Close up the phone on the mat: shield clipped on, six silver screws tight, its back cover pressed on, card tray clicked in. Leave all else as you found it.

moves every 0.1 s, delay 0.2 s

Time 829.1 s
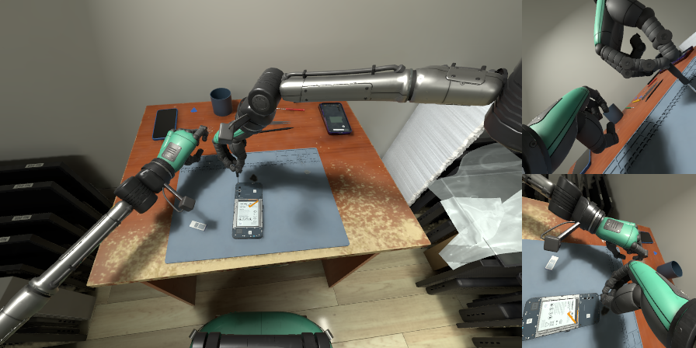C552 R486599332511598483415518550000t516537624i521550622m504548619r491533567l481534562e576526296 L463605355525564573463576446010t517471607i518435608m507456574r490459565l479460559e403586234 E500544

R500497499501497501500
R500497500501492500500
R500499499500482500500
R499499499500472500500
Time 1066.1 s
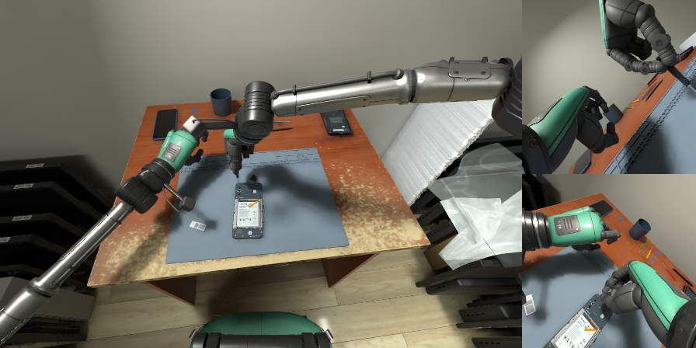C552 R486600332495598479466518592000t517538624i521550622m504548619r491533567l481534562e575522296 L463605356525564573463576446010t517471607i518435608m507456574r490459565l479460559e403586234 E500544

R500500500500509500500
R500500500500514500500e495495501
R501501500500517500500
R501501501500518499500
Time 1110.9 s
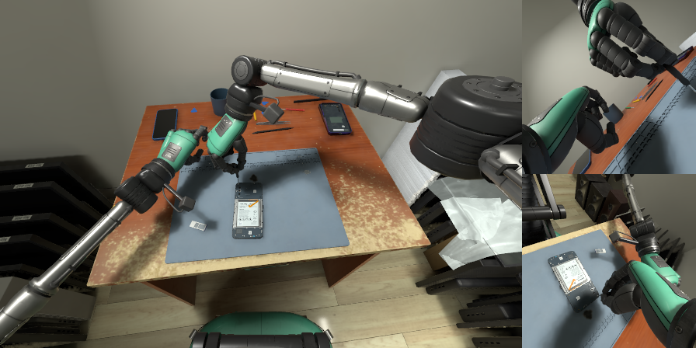C552 R487600332520598500413518454000t516537624i521550622m504549619r491533567l481534562e563538297 L463605356525564573463576446010t517471607i518435608m507456574r490459565l479460559e403586234 E500544

R500501500499514500500
R500501500500512500500
R500501500500509500500e507495500
R501501500500505500500
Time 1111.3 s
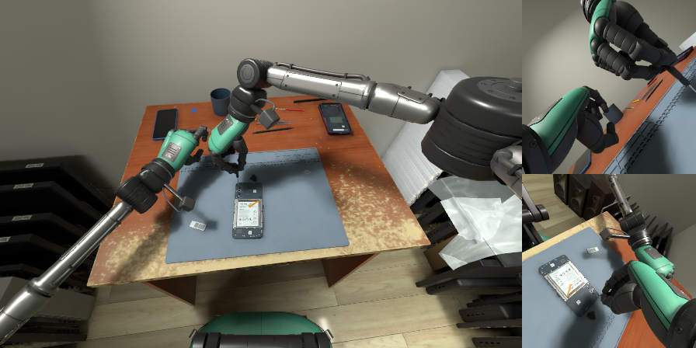C552 R487600331519598496406517472000t516537624i521550622m504549619r491533567l481534562e567538297 L463605356525564573463576446010t517471607i518435608m507456574r490459565l479460559e403586234 E500544

hold
hold
hold
hold
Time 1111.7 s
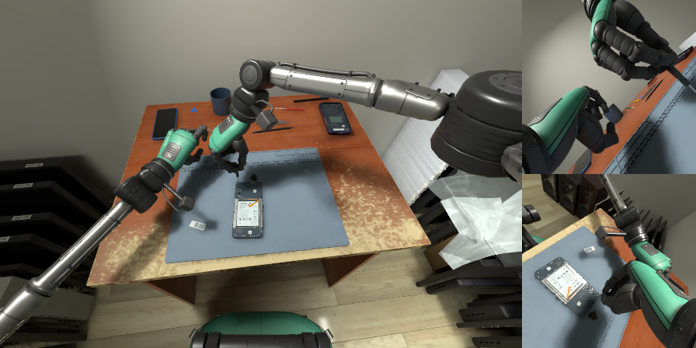C552 R487600331519598495405517475000t516537624i521550622m504549619r491533567l481534562e568536297 L463605355525564573463576446010t517471607i518435608m507456574r490459565l479460559e403586234 E500544

R500500499
R500499499500501500500
R499498500500502499500
R499497501500499499500
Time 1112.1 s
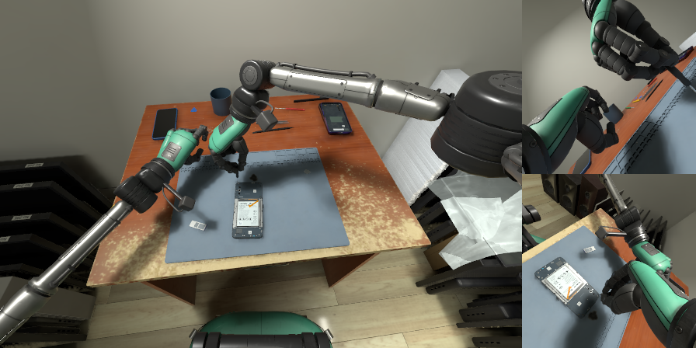C552 R487600331519598495405518476000t516537624i521550622m504548619r491533567l481534562e568536297 L463605355525564573463576446010t517471607i518435608m507456574r490459565l479460559e403586234 E500544

R500497500500495500500
R500498499500487500500
R501499499501478500500
R500499499501467500500
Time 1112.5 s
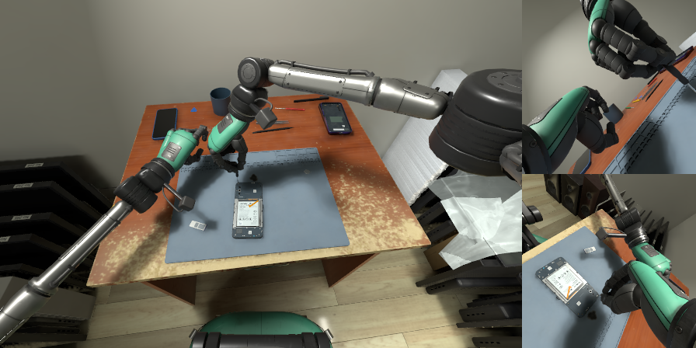C552 R487599331520598497407518469000t516538624i521550622m504548619r491533567l481534562e566536297 L463605355525564573463576446010t517471607i518435608m507456574r490459565l479460559e403586234 E500544

R501499499500458500500
R501499498500451500500e462498500
R501500499500448500500
R501499499500452500500
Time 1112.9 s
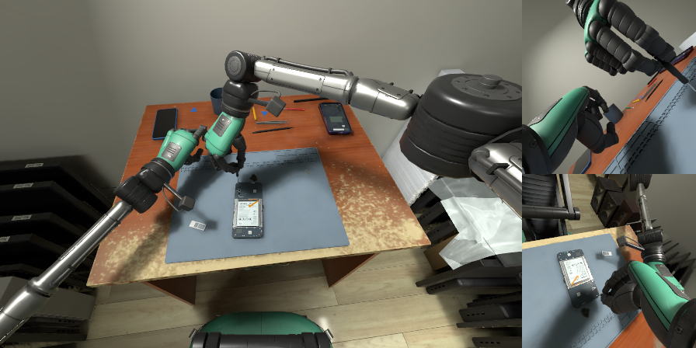C552 R487599331519598508436518425000t516538624i521550622m504548619r491533567l481534562e555537298 L463605355525564573463576446010t517471607i518435608m507456574r490459565l479460559e403586233 E500544

R502500499500460500500
R502500500501474500500
R501500501500490500500
R500500500500501500500
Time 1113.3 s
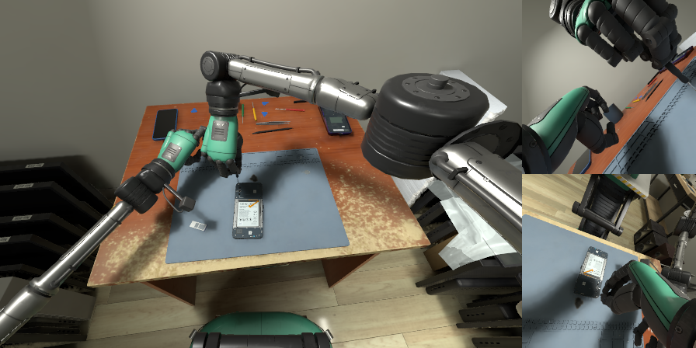C552 R488599332511598517487518403000t516538624i521550622m504548619r491533567l481534562e544537297 L463605356525564573463576446010t517471607i518435608m507456574r490459565l479460559e403586234 E500544

R500501500500506500500
R500501500500506500500e503498501
R500500500500504500500
hold
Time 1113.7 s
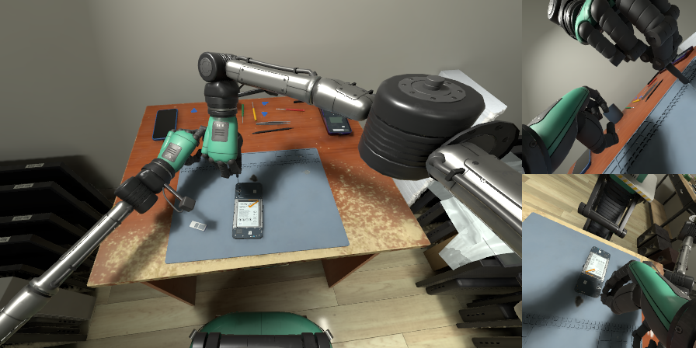C552 R487599332512598516481518403000t516538624i521550622m504548619r491533567l481534562e544537297 L463605356525564573463576446010t517471607i518435608m507456574r490459565l479460559e403586234 E500544

hold
R500500500500502500500
R500501499501503500500
R500501499501503500500
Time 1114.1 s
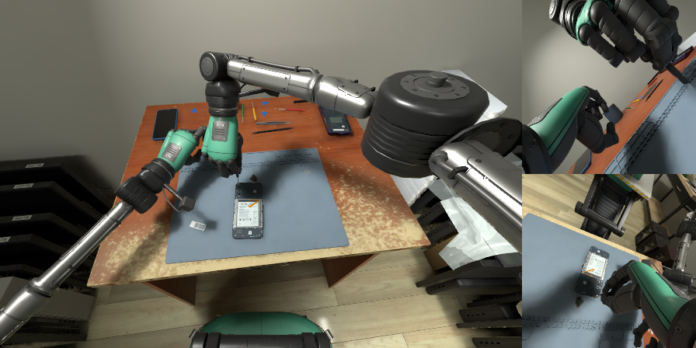C552 R487599332512598516479518404000t516538624i521550622m504548619r491533567l481534562e545536297 L463605356525564573463576446010t517471607i518435608m507456574r490459565l479460559e403586234 E500544

hold
hold
hold
R500500500500502500500
R500500500500503500500
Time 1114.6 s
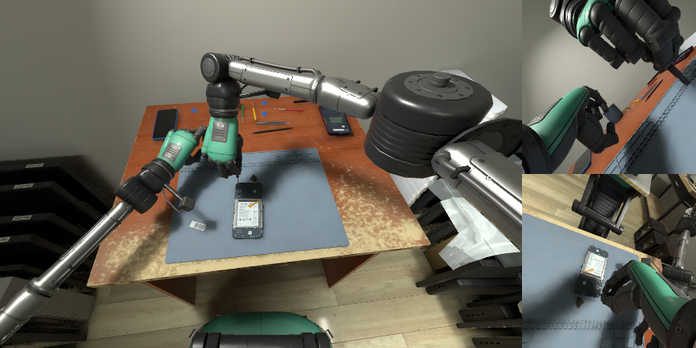C552 R487599332513598516477519405000t516538624i521550622m504548619r491533567l481534562e546536297 L463605356525564573463576446010t517471607i518435608m507456574r490459565l479460559e403586234 E500544

R500499500500503500500
hold
hold
hold
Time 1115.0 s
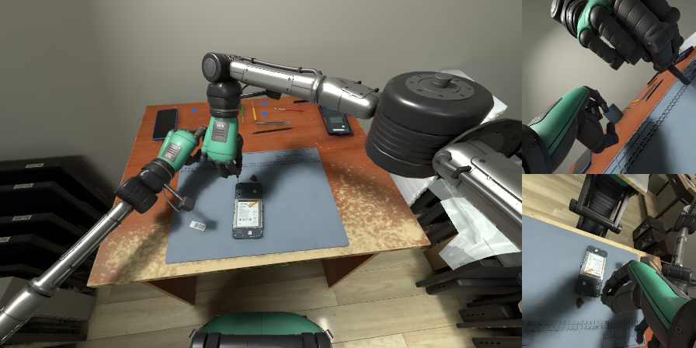C552 R487599332513598516474519405000t516538624i521550622m504548619r491533567l481534562e546537297 L463605355525564573463576446010t517471607i518435608m507456574r490459565l479460559e403586234 E500544

R500500500500502500500
R500500500500503500500
R500500500500503500500
hold
hold
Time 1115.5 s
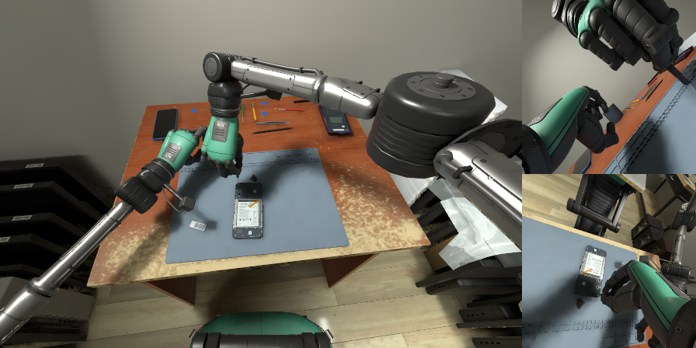C552 R487599332514598516471519406000t516538624i521550622m504548619r491533567l481534562e547537297 L463605356525564573463576446010t517471607i518435608m507456574r490459565l479460559e403586234 E500544

R500499500500502500500
R500500500500503500500
R500500500500503500500
hold
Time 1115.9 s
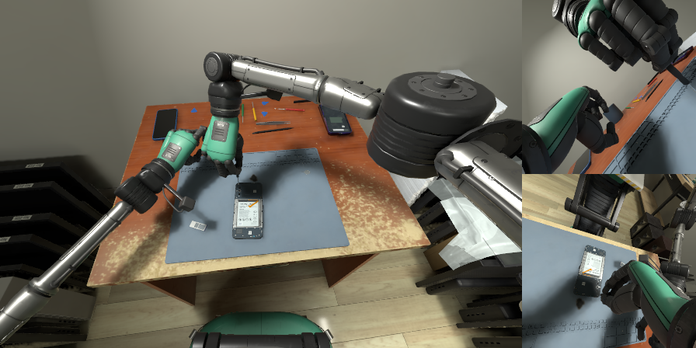C552 R487599332514598515468519407000t516538624i521550622m504548619r491533567l481534562e547537297 L463605356525564573463576446010t517471607i518435608m507456574r490459565l479460559e403586234 E500544

hold
R499499500500502500500
R500499500500503500500
R500500500500503500500
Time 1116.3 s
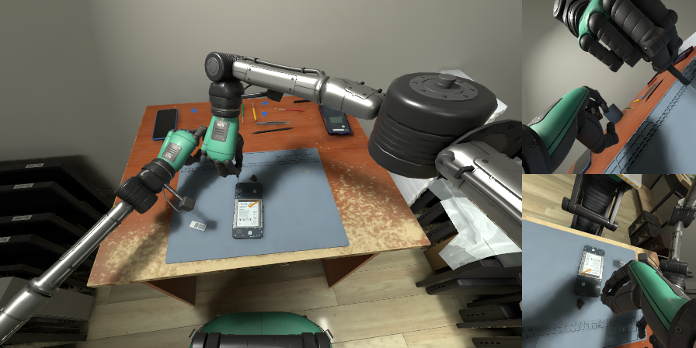C552 R487599332515598515466519408000t516538624i521550622m504548619r491533567l481534562e547537297 L463605355525564573463576446010t517471607i518435608m507456574r490459565l479460559e403586234 E500544

R500500499
hold
hold
hold
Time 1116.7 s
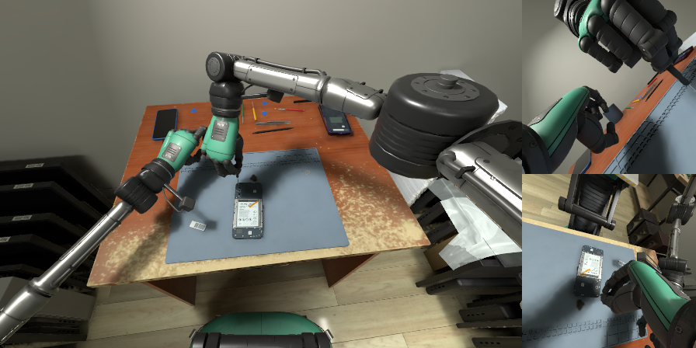C552 R487599332515598514464519409000t516538624i521550622m504548619r491533567l481534562e548537297 L463605355525564573463576446010t517471607i518435608m507456574r490459565l479460559e403586234 E500544

R500500500500502500500
R500500500500503500500
R500500500500503501500
hold
R501499500
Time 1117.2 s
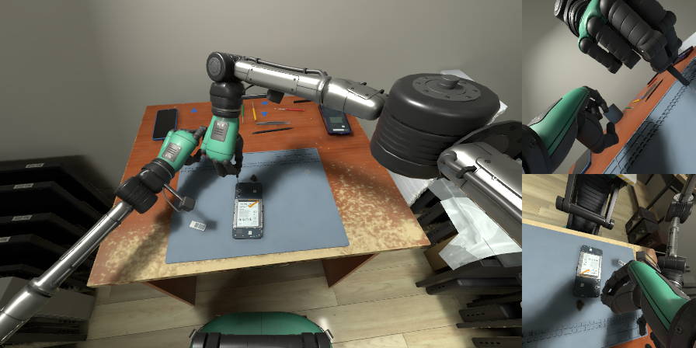C552 R487600332515598514461519410000t516538624i521550622m504548619r491533567l481534562e549537297 L463605356525564573463576446010t517471607i518435608m507456574r490459565l479460559e403586234 E500544

hold
hold
R500500500500502499500
R500500500500503499500
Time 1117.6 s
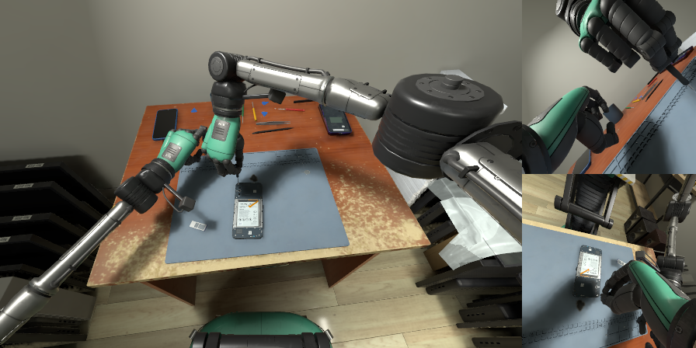C552 R487599332515598514460519410000t516538624i521550622m504548619r491533567l481534562e549537297 L463605356525564573463576446010t517471607i518435608m507456574r490459565l479460559e403586234 E500544

R500500500500503500500
hold
hold
R499499499500502500500
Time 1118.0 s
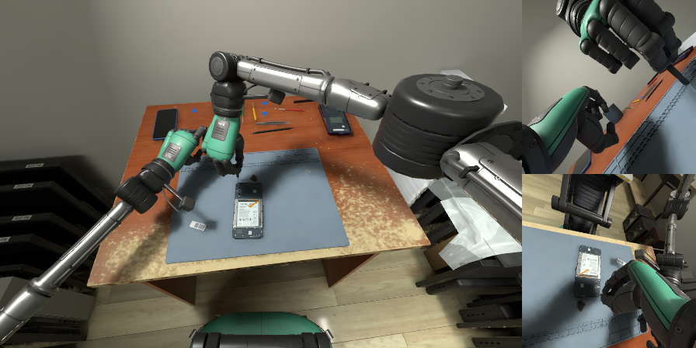C552 R487599332516598513457519411000t516538624i521550622m504548619r491533567l481534562e550537297 L463605356525564573463576446010t517471607i518435608m507456574r490459565l479460559e403586234 E500544

R499500499500503500500
R500500500500503500500
hold
hold
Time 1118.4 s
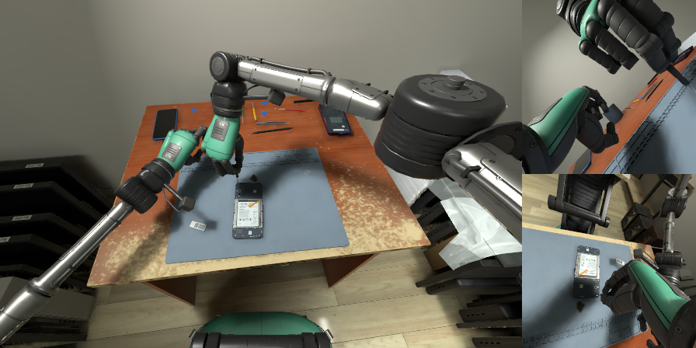C552 R487600332516598513455519413000t516538624i521550622m504548619r491533567l481534562e550538297 L463605355525564573463576446010t517471607i518435608m507456574r490459565l479460559e403586234 E500544

hold
R500499499500502500500
R500499499500504500500
hold
R500500500
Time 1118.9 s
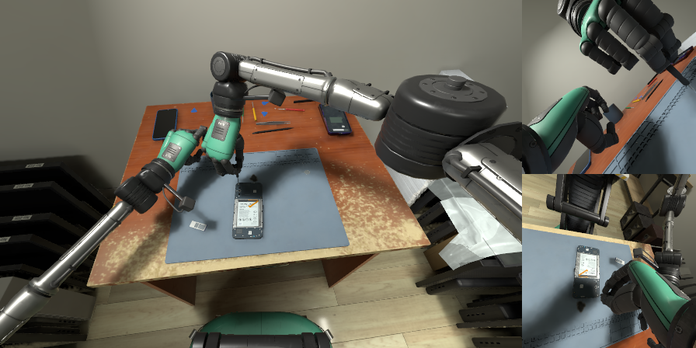C552 R487599332516598513453519414000t516538624i521550622m504548619r491533567l481534562e551538297 L463605356525564573463576446010t517471607i518435608m507456574r490459565l479460559e403586234 E500544

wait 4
R500500500
hold
R500501500
hold
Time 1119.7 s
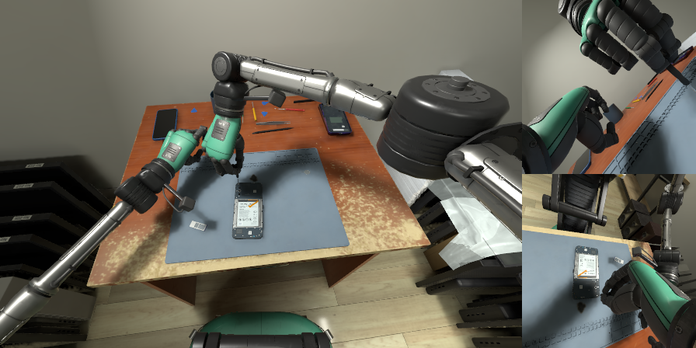C552 R487600332516598512451519415000t516538624i521550622m504548619r491533567l481534562e551538297 L463605356525564573463576446010t517471607i518435608m507456574r490459565l479460559e403586234 E500544

hold
R500499500
hold
R500499500500501500500
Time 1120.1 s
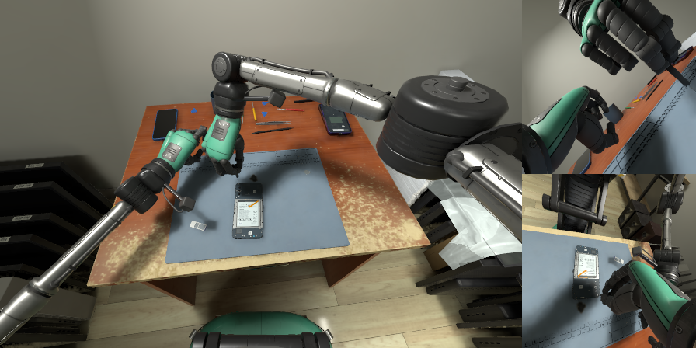C552 R487600332516598512451519415000t516538624i521550622m504548619r491533567l481534562e551538298 L463605356525564573463576446010t517471607i518435608m507456574r490459565l479460559e403586234 E500544

R500499499500502500500
R500499499500503500500
R500500500500504500500
hold
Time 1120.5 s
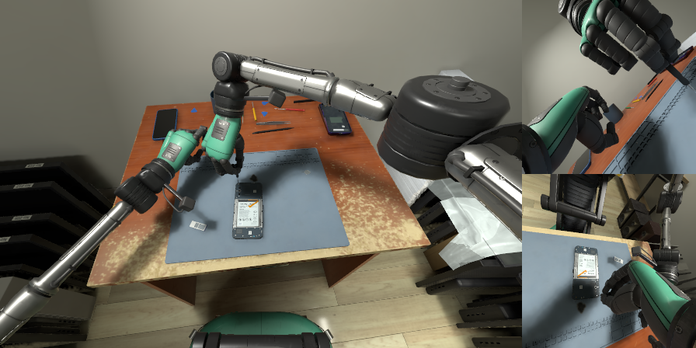C552 R487599332517598512449519416000t516538624i521550622m504548619r491533567l481534562e552538297 L463605355525564573463576446010t517471607i518435608m507456574r490459565l479460559e403586234 E500544

hold
hold
R500499499500502500500
R500499499500504500500e503497501
Re503497501
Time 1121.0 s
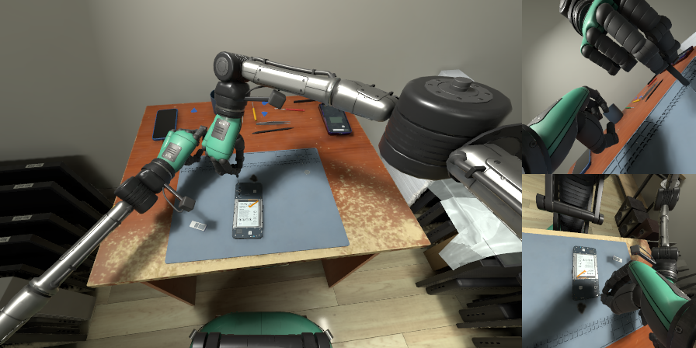C552 R487600332517598511447519417000t516538624i521550622m504548619r491533567l481534562e552538297 L463605355525564573463576446010t517471607i518435608m507456574r490459565l479460559e403586234 E500544

hold
hold
hold
hold
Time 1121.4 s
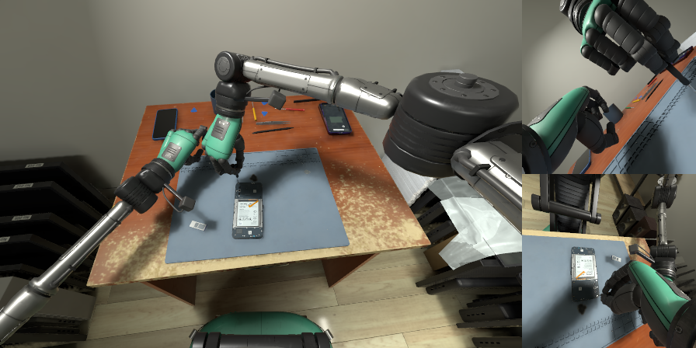C552 R487599332517598511445519419000t516538624i521550622m504548619r491533567l481534562e553537298 L463605356525564573463576446010t517471607i518435608m507456574r490459565l479460559e403586234 E500544

R501500500500502500500
R500500500500504500500
R500500500
hold
hold
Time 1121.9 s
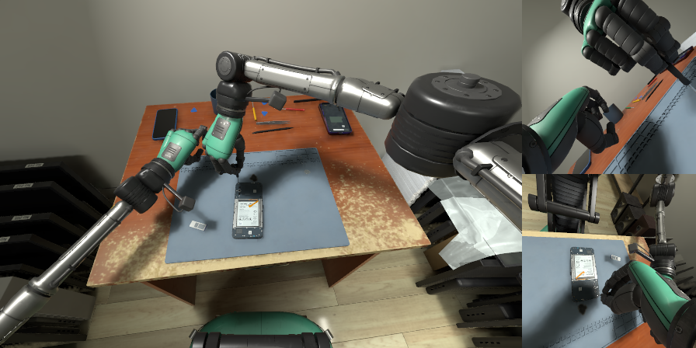C552 R487599332518598510442519421000t516538624i521550622m504548619r491533567l481534562e554537298 L463605355525564573463576446010t517471607i518435608m507456574r490459565l479460559e403586234 E500544

R500499500500502500500
R500499500500504500500
hold
hold
hold
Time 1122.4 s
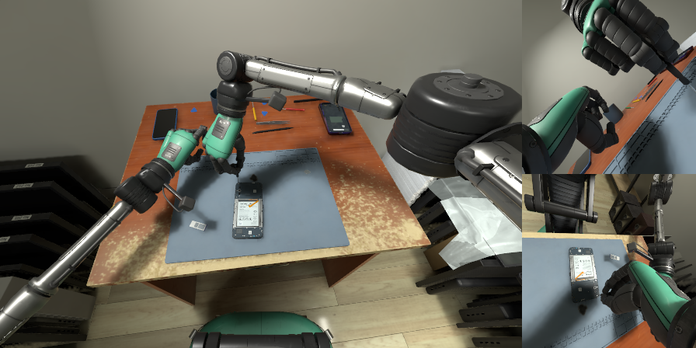C552 R487599332518598510439519423000t516538624i521550622m504548619r491533567l481534562e554537298 L463605355525564573463576446010t517471607i518435608m507456574r490459565l479460559e403586234 E500544

R500500500500502500500
R500500500500504500500
hold
hold
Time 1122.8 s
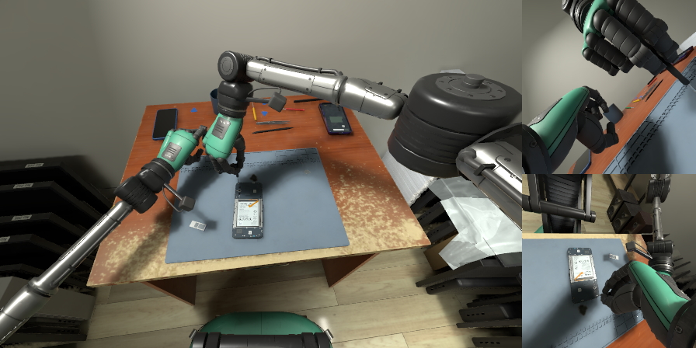C552 R487599332518598509437519425000t516538624i521550622m504548619r491533567l481534562e555537298 L463605355525564573463576446010t517471607i518435608m507456574r490459565l479460559e403586234 E500544

hold
hold
R500500500
R500501500
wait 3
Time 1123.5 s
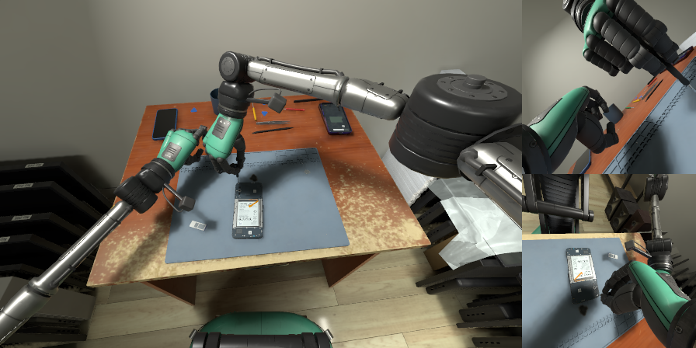C552 R487600332518598509436519425000t516537624i521550622m504548619r491533567l481534562e555538298 L463605355525564573463576446010t517471607i518435608m507456574r490459565l479460559e403586234 E500544

R500499500
R500499500500501500500
R500499500500502500500
R500499500500504500500
R500499499500505500500
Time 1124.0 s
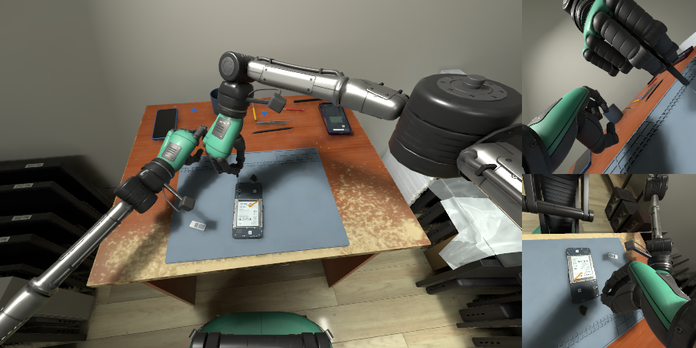C552 R487599332519598509436519426000t516538624i521550622m504548619r491533567l481534562e555537298 L463605355525564573463576446010t517471607i518435608m507456574r490459565l479460559e403586234 E500544

hold
R500500500
R500500500
hold
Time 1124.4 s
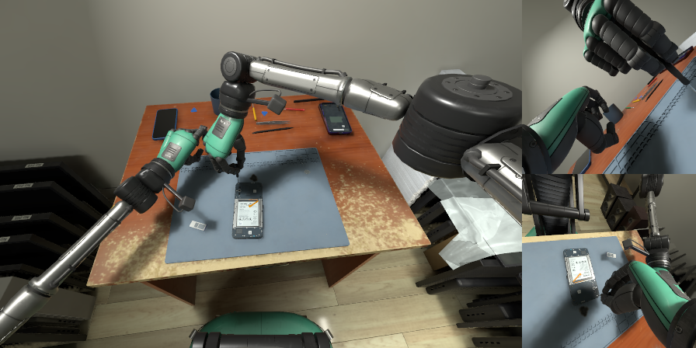C552 R487599332519598508432519429000t516538624i521550622m504548619r491533567l481534562e556538298 L463605355525564573463576446010t517471607i518435608m507456574r490459565l479460559e403586234 E500544

hold
R500500500500502500500
R500500500500503500500
R500499500500503500500
hold
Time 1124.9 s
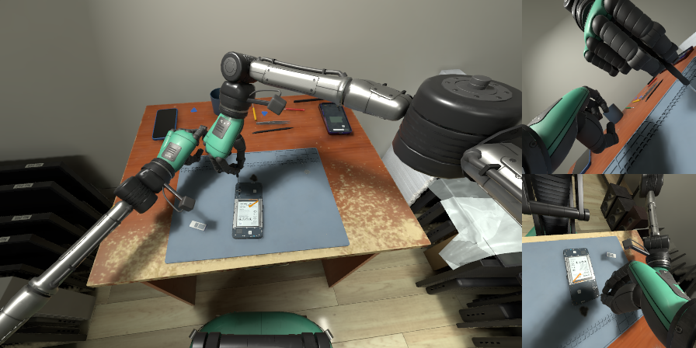C552 R487599332519598507431519430000t516538624i521550622m504548619r491533567l481534562e557538298 L463605355525564573463576446010t517471607i518435608m507456574r490459565l479460559e403586234 E500544

hold
hold
R500500500500502500500
R500500500500503500500
R500500500500503500500
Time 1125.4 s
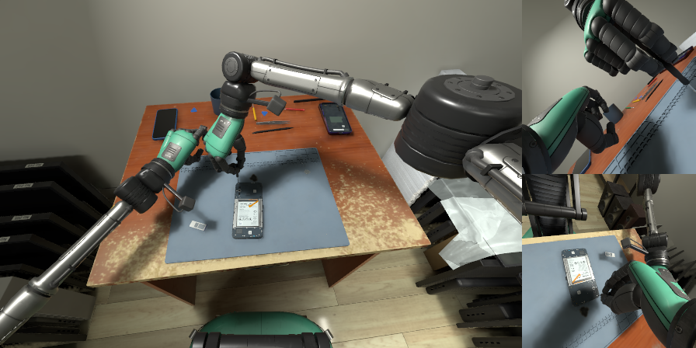C552 R487599332519598507430519431000t516538624i521550622m504548619r491533567l481534562e557538298 L463605355525564573463576446010t517471607i518435608m507456574r490459565l479460559e403586234 E500544

hold
hold
R500500499500502500500
R501500499500503500500
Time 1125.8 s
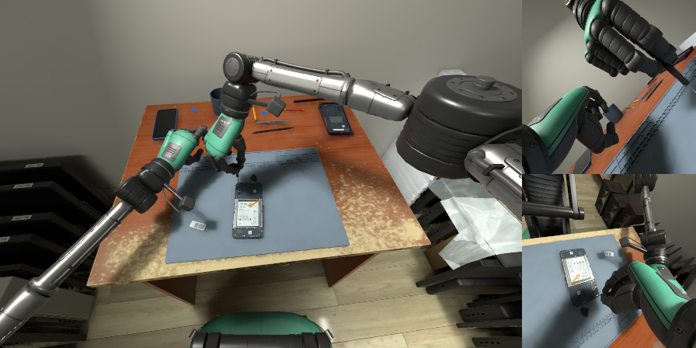C552 R487599332520598506427519434000t516538624i521550622m504548619r491533567l481534562e558538298 L463605355525564573463576446010t517471607i518435608m507456574r490459565l479460559e403586234 E500544

R501500500500503500500
R500499500
hold
hold
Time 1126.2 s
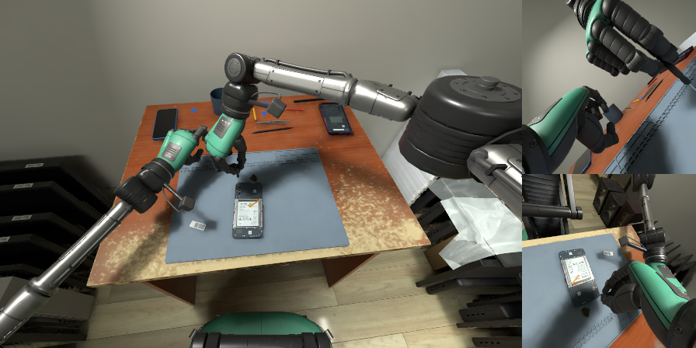C552 R487599332520598506425519436000t516538624i521550622m504548619r491533567l481534562e559538298 L463605355525564573463576446010t517471607i518435608m507456574r490459565l479460559e403586234 E500544

hold
R500500500500501500500
R500499500
R500499499500498500500
R500498499500492500500e494496501
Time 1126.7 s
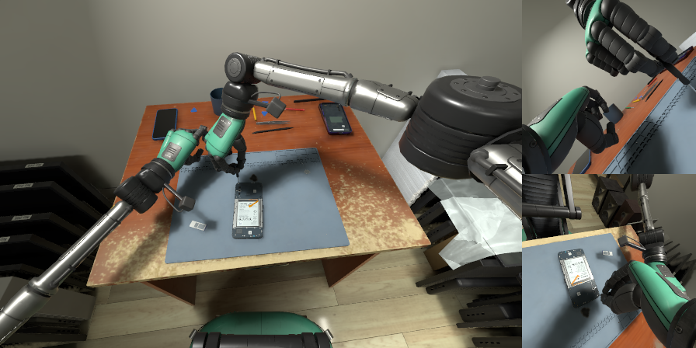C552 R487599332520598506425519437000t516538624i521550622m504548619r491533567l481534562e559538298 L463605355525564573463576446010t517471607i518435608m507456574r490459565l479460559e403586234 E500544

R500498499500484500500
R501498500500476500500
R501499500500466500500
R502500500500460500500
